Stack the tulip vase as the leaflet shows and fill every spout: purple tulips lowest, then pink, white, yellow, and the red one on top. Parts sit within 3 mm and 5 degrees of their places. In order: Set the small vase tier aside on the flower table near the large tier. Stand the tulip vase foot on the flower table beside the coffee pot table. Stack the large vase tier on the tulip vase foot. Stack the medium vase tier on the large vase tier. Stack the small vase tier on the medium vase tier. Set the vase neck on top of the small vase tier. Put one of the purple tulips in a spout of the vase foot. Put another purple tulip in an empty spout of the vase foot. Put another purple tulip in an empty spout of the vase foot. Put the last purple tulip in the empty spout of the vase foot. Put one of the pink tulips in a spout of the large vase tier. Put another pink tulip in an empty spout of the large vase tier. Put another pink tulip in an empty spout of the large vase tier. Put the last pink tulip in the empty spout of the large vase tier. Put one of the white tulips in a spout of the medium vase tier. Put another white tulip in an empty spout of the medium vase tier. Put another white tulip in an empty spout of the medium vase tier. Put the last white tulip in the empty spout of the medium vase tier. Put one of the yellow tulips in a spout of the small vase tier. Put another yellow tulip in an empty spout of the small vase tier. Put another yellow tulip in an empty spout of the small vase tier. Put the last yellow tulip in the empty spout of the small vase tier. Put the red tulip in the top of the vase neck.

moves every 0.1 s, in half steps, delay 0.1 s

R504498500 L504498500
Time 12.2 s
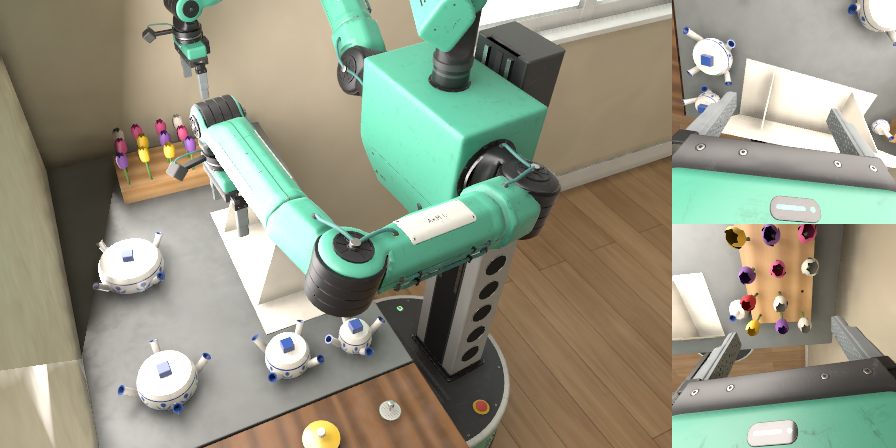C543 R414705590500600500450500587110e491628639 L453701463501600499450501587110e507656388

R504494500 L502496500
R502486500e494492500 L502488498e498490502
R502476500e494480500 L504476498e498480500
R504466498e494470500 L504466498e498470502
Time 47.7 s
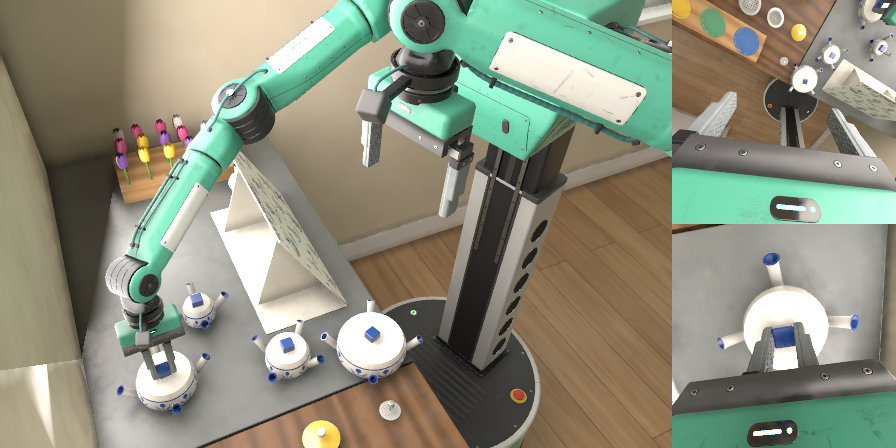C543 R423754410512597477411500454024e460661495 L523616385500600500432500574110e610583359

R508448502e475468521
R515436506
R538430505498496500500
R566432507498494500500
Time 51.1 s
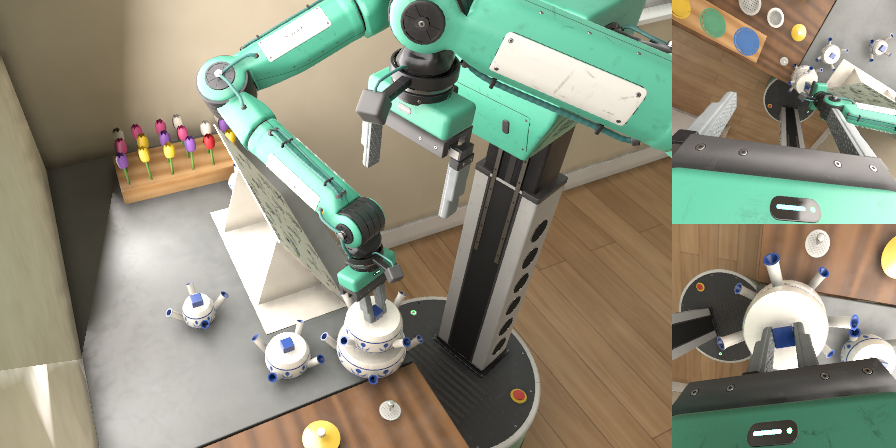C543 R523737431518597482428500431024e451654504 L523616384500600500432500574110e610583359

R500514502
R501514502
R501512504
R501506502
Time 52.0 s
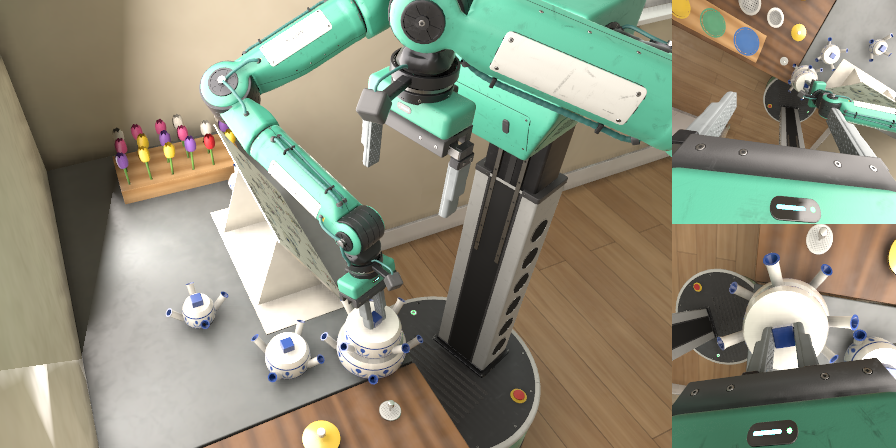C543 R523741431518597481428500431024e453657505 L523616385500600500432500574110e610583359

hold
hold
R499492504
R496476507
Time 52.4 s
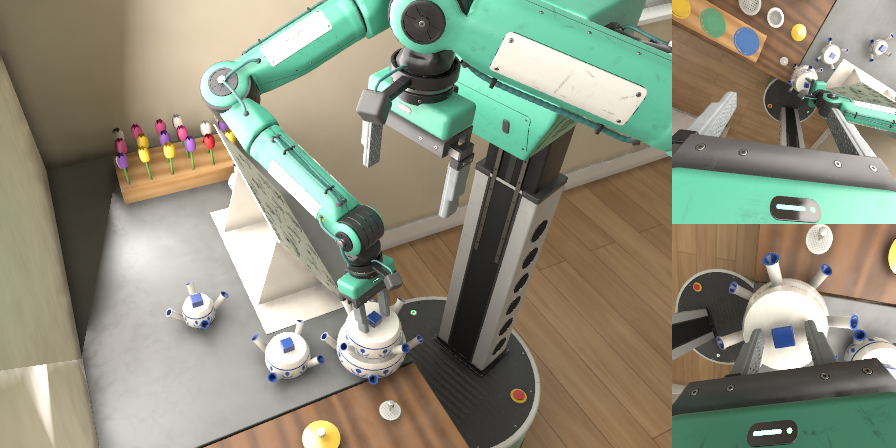C543 R523741431518597481428500431050e453657505 L523616385500600500432500574110e610583359

R491452510
R485430513500498500500e476454513
R473422510500490500500e475440511
R455426498502476499500
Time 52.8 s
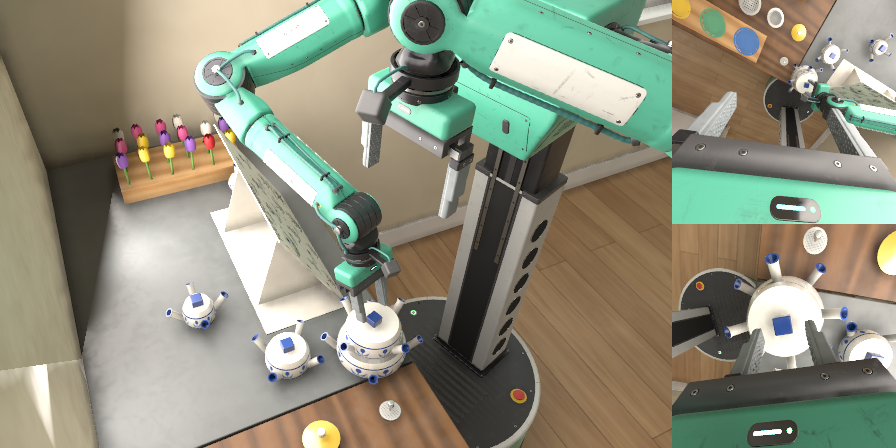C543 R521732433518597481428500430050e449651507 L523616384500600500432500574110e610583359

R448442486505466497500
R449456482503462497500
R453472483503462497500
R455482483503462497500
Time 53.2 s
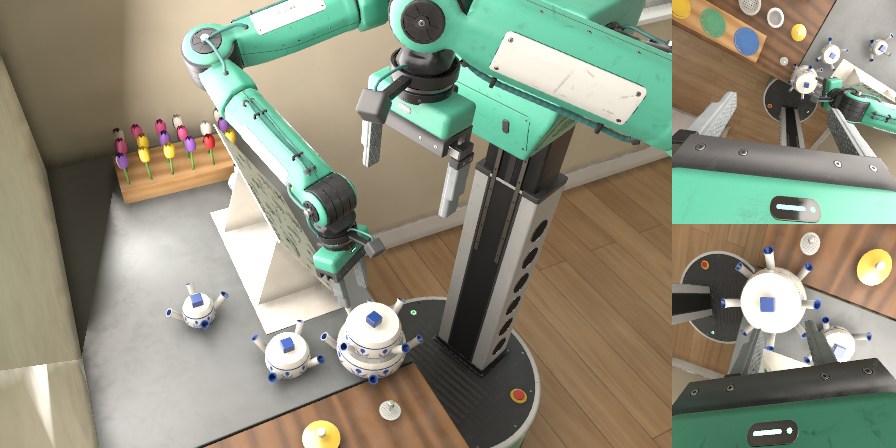C543 R511720430523597488445502416050e445639508 L523616385500600500432500574110e610583359

R459490484501462494500
R460500485499462494500
R460510485499462494500
R462516487499462494500
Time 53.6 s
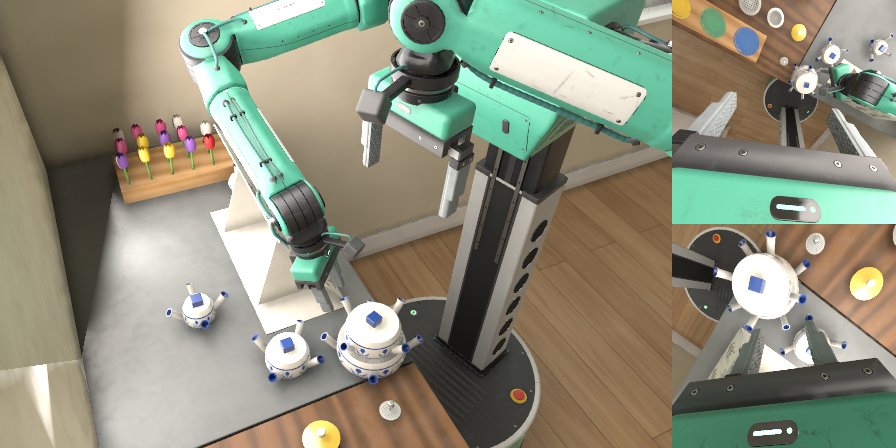C543 R502718426529596497471506405050e445638508 L523616385500600500432500574110e610583359

R464522487500462492500e513518480
R466528488498462491500e513518478
R465534490498464491500
R465536492496464489500
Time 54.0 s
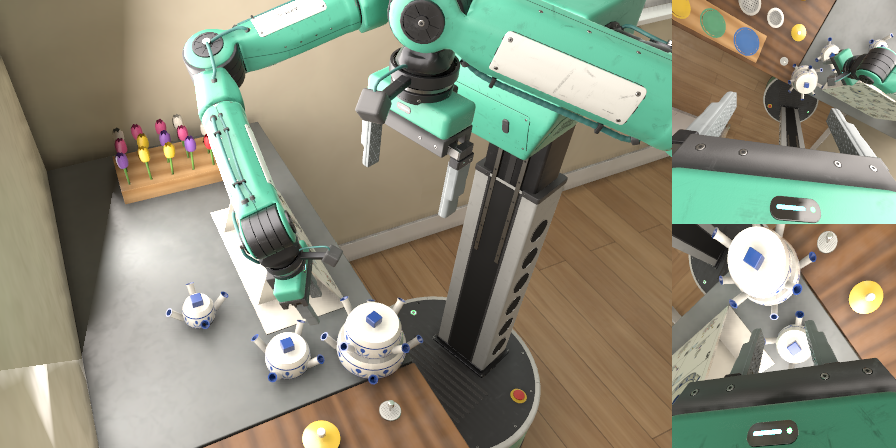C543 R493723423534594506499507400050e447641505 L523616385500600500432500574110e610583359

R463540493496464489500
R460546497496464489500
R456548502496466489500
R453548508496470489500
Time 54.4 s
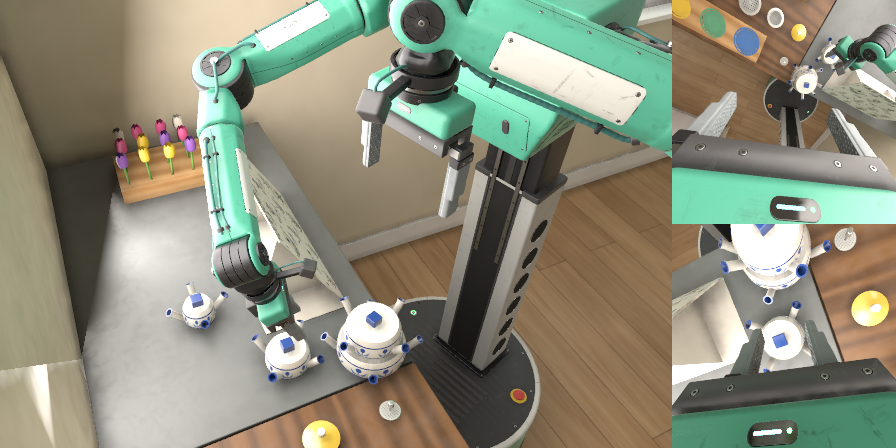C543 R485732421540591515526504403050e451649500 L523616385500600500432500574110e610583359

R460544513496478493500
R470534514497488497500
R481520510e508508492
R493508504e506500491
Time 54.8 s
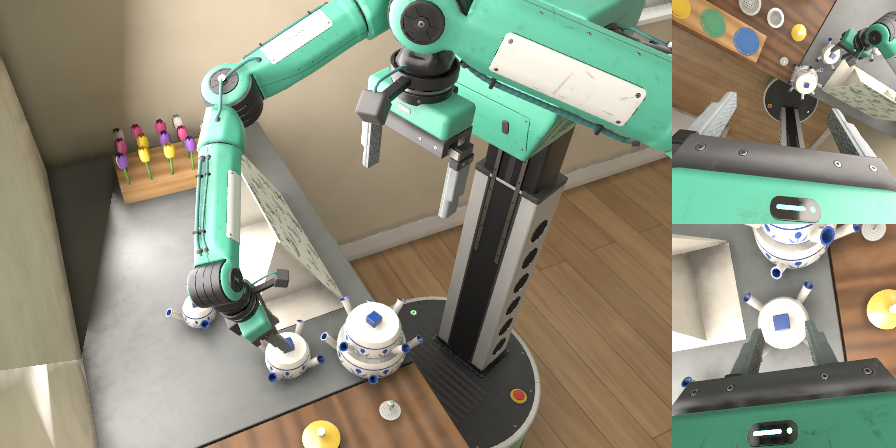C543 R477741423543588520541500409050e455655499 L523616384500600500432500574110e610583359

hold
R501498502500500500500
hold
hold
hold
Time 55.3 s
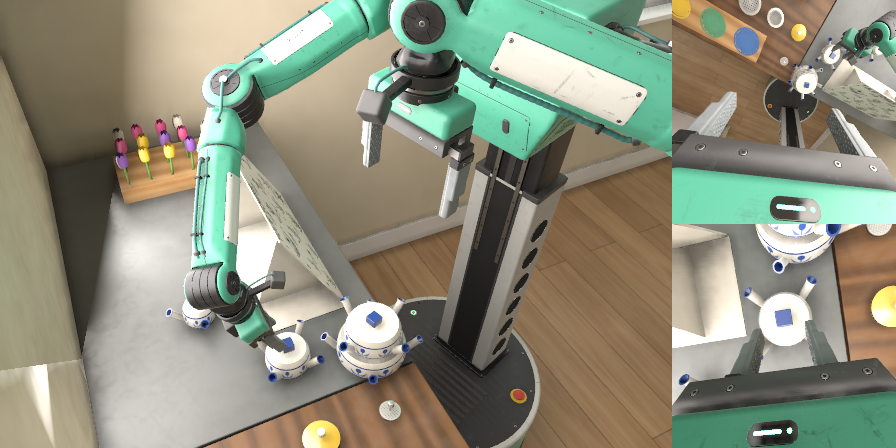C543 R476742423543588520542500409050e455655498 L523616384500600500432500574110e610583359

R509516506
R518532510
R524538514
R520534511
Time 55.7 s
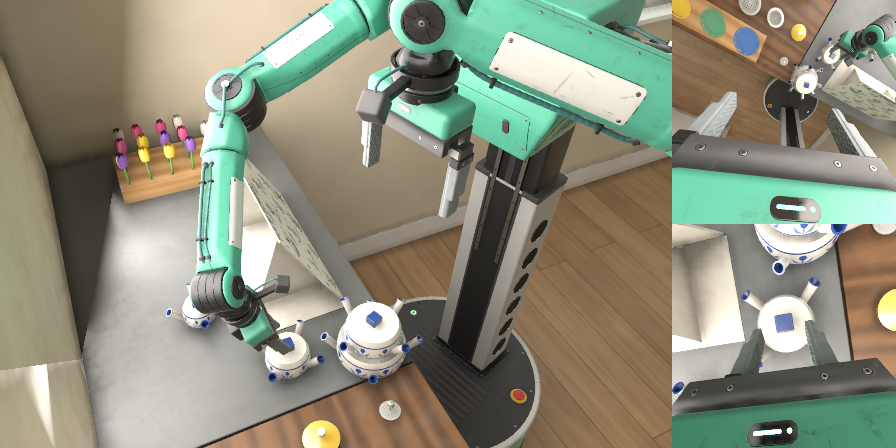C543 R478747424543588520542500409050e456657498 L523616385500600500432500574110e610583359

R516532510
R513524507
R509512504
hold
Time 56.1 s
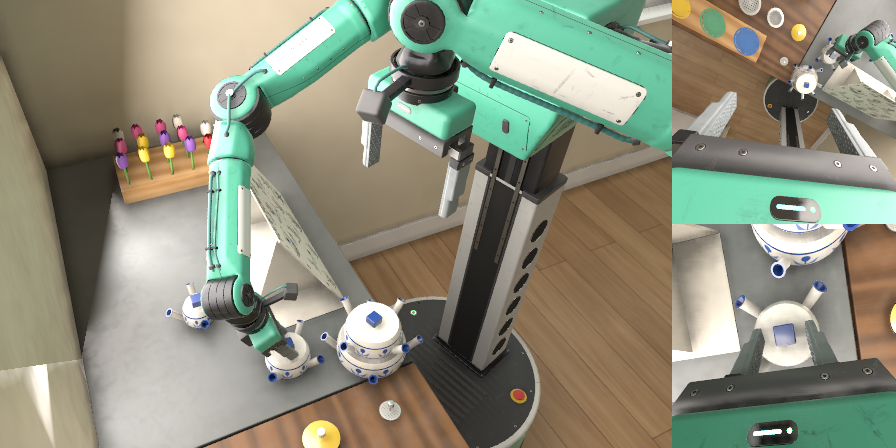C543 R481753426543588520542500409050e458661499 L523616385500600500432500574110e610583359

hold
R501498502500500500460
R501498502500500500460
R501498502498500500460
R501498502498500500477
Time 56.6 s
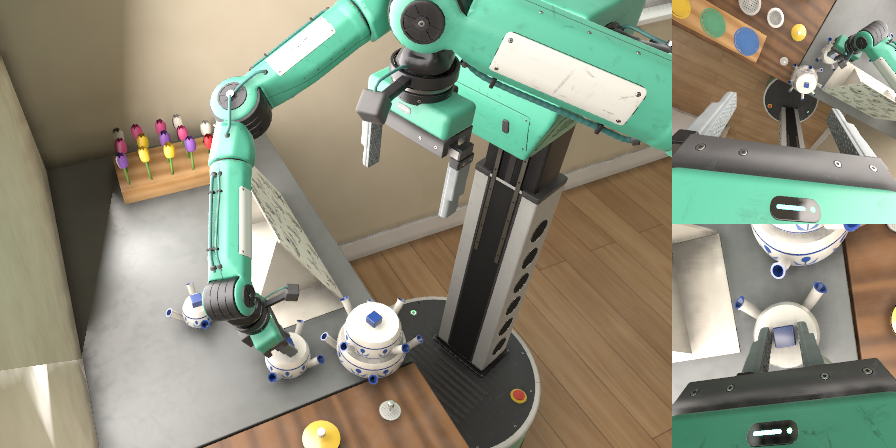C543 R481753426543588520542500409023e458661498 L523616385500600500432500574110e610583359

hold
hold
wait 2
R501484502
R501470502e490480500
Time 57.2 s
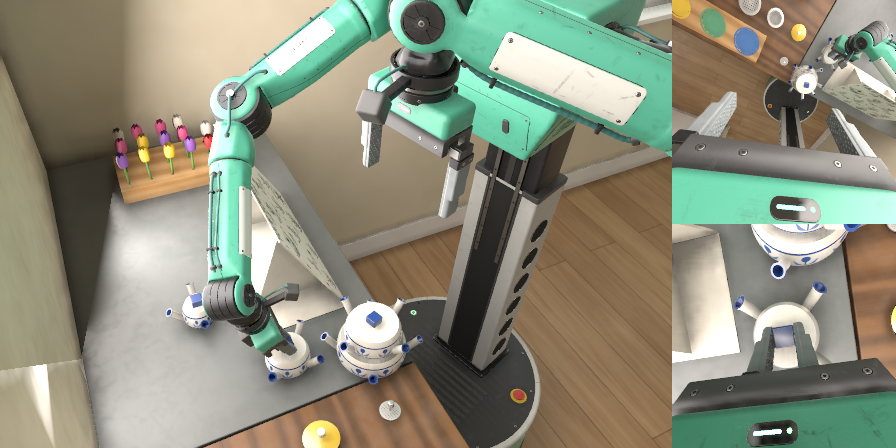C543 R481753426543588520542500409024e458661499 L523616385500600500432500574110e610583359

R498454500
R499444498
R499430485500498500500
R506420475500492500500
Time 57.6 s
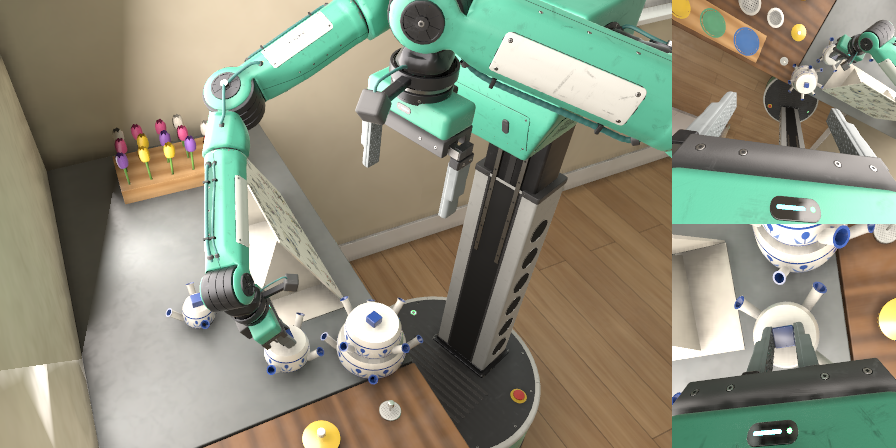C543 R481745425543588519542500409024e455656500 L523616385500600500432500574110e610583359

R526414477500488500500e496456472
R548416489500484500500
R566424507500482502500
R575434522500480500500
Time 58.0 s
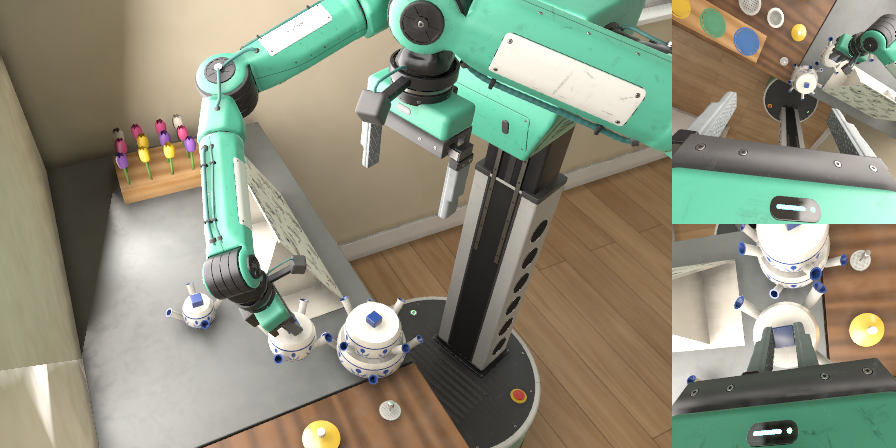C543 R486729421541589522549500413024e453647496 L523616384500600500432500574110e610583359

R581444529500480500500
R587454531502480499500e504480484
R593470532502480499500e509488478
R592484530500482498500e514500476
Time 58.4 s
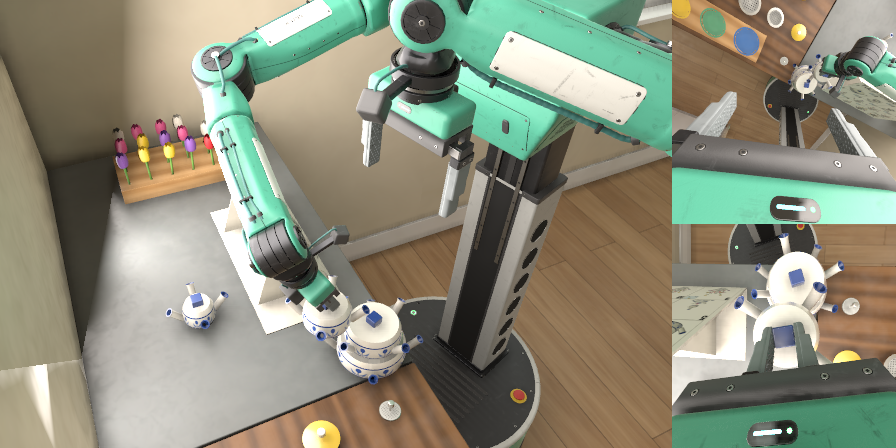C543 R503717426536589528561500421024e452642495 L523616385500600500432500574110e610583359

R580506525500488498500e518514477
R565522521500492498500
R543528516
R528522511
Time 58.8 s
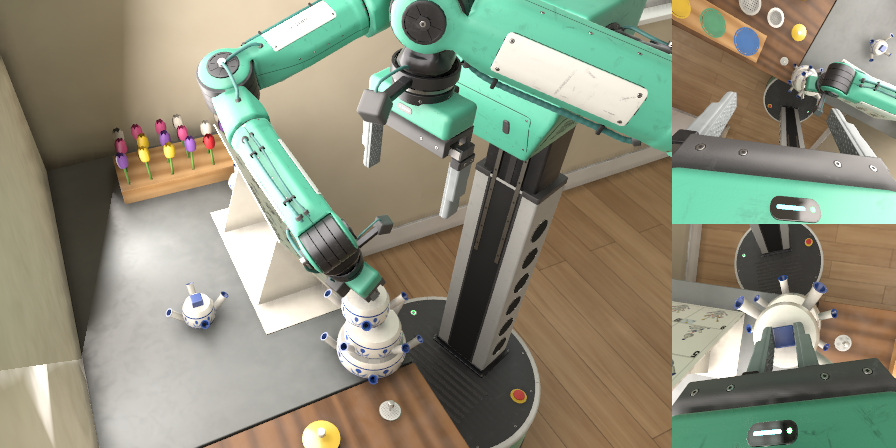C543 R520718431534588532569500427024e455644491 L523616384500600500432500574110e610583359

R513510507500500500500
hold
hold
hold
hold
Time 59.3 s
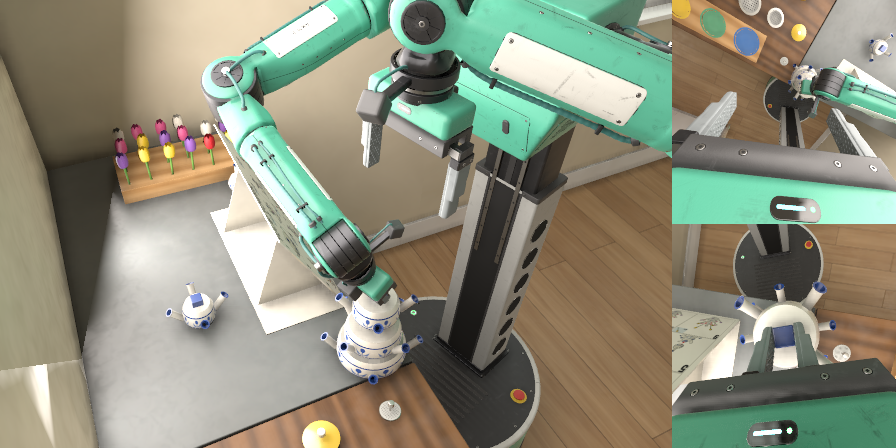C543 R524721432534588532569500428024e457646490 L523616384500600500432500574110e610583359

R499498504
R497498503
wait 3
R501504506
R502510509
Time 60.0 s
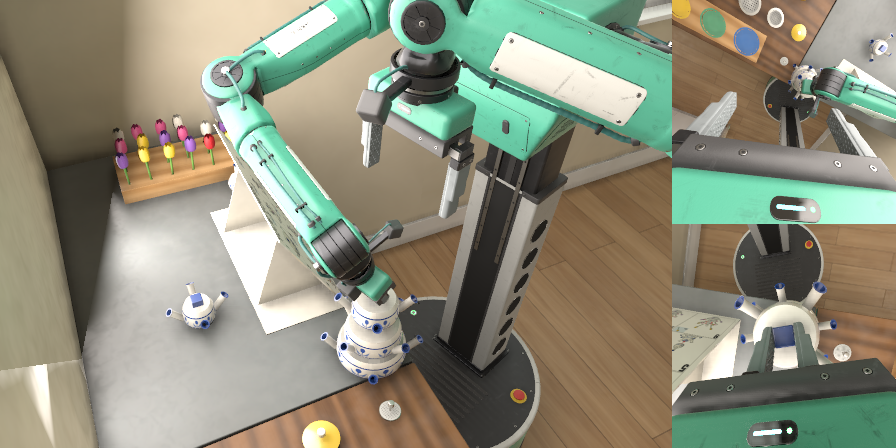C543 R524721432534588532569500428024e457646490 L523616384500600500432500574110e610583359

R503512507
R501512504
R501512502
R501512502
